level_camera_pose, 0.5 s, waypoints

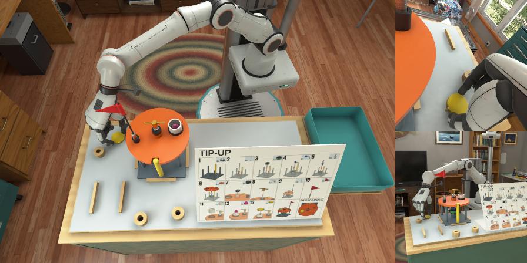R -332 857 465, 11 99 -8, -62 0 -79, 26, tips 21 33 176, 22 99 178, 9 61 93, -14 58 84, -30 58 75. Camera 892, -1 87 49, 100 1 0
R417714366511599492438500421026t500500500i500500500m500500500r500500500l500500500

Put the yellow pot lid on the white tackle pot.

R417712366510599492438500422012t501511498i501490498m500502496r499503496l500501497
